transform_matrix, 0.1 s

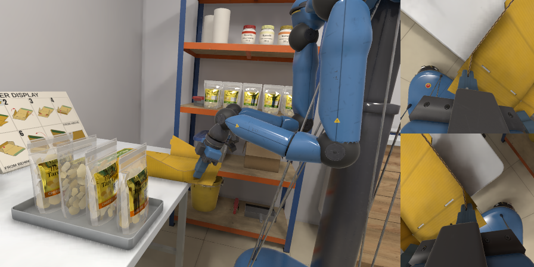R 414 -125 788, 38 4 -92, -43 -88 -22, 2. L 408 117 786, 38 -3 -93, 48 -85 22, 2. Base. Camera 235 842 1092, 23 -95 -21, -97 -25 8
right matrix: 0.816 -0.432 0.384 0.414 -0.481 -0.876 0.038 -0.125 0.320 -0.215 -0.923 0.788; gripper: 0.002
left matrix: 0.794 0.478 0.375 0.408 0.526 -0.850 -0.031 0.117 0.304 0.222 -0.926 0.786; gripper: 0.002
base: 0.000 0.000 0.000

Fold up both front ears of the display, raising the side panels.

right matrix: 0.758 -0.553 0.345 0.418 -0.610 -0.789 0.076 -0.122 0.230 -0.268 -0.936 0.789; gripper: 0.000
left matrix: 0.732 0.585 0.348 0.413 0.640 -0.767 -0.056 0.115 0.234 0.264 -0.936 0.789; gripper: 0.000
